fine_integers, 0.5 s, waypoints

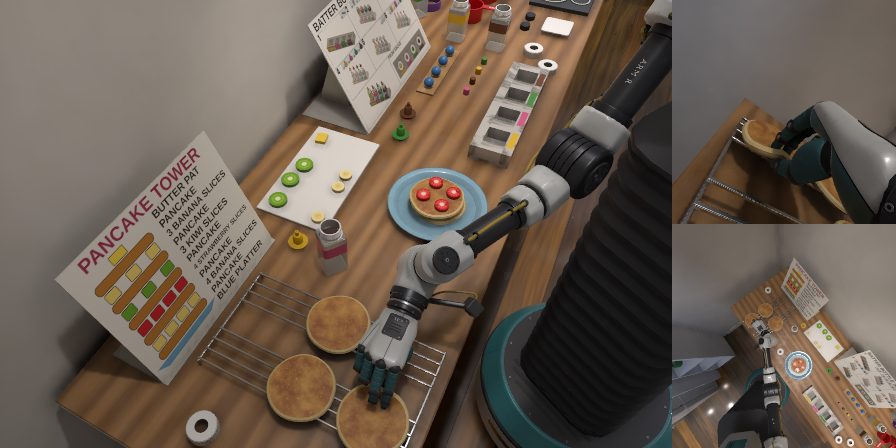R 694 -64 906, 49 30 -82, 70 43 57, 4, tips 15 34 125, 24 54 126, 6 52 126, -10 40 66, -21 39 60. Base. Camera 902 197 1760, -31 -55 -77, -85 53 -4
69433,-6364,90599,13461,23927,7494,420,1521,3410,12499,2404,5418,12573,616,5242,12647,-959,4038,6607,-2132,3902,5991,0,0,0

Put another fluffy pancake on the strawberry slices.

69652,-6229,92348,13471,23931,7486,0,1512,4097,12355,2378,4921,12510,607,4645,12532,-959,4038,6507,-2132,3902,5891,-19,1,-2
